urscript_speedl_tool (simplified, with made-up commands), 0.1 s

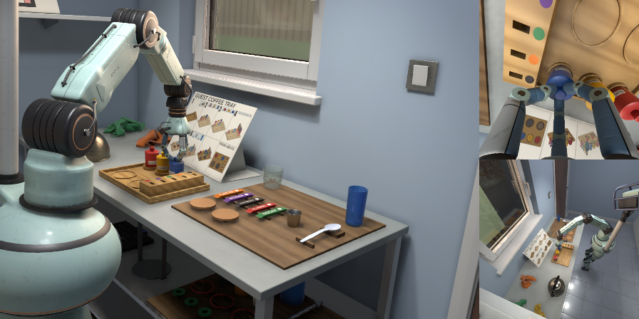R -194 467 1600, 1 100 0, -52 1 86, 14, tips 0 -12 145, 13 8 145, -14 8 145. Base. Camera 560, 1 28 96, 100 -5 0

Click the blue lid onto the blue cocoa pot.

speedl(in_tool([-0.002, 0.001, -0.053, -0.02, -0.04, 0.00]), a=5)
rq_move(255)
set_thumb([0.000, 0.000, 0.000])
set_index([0.000, 0.000, 0.000])
set_middle([0.000, 0.000, 0.000])
set_base([0.000, 0.000, 0.00])
